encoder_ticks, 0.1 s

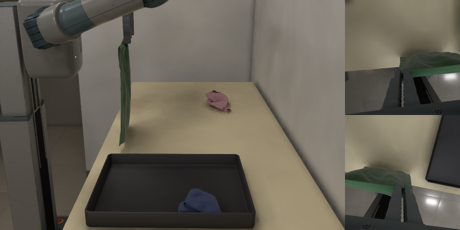R joints 110 29 -69 137 -56 97 -67, 331 -110 422, 0 0 -100, 0 -100 0, 5. L joints 112 30 -71 137 124 -95 112, 330 104 422, 0 1 -100, 0 -100 -1, 5. Torso joints 766. Base. Camera 457 -1620 653, 2 94 -33, 100 -3 -1
3298,2381,1262,3605,1413,3152,1283,5,3317,2387,1240,3609,3463,963,3325,5,766,0,0,2048

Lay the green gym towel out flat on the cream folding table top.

3298,2375,1259,3601,1412,3153,1284,7,3314,2393,1241,3610,3463,961,3320,7,766,-7,-11,2015
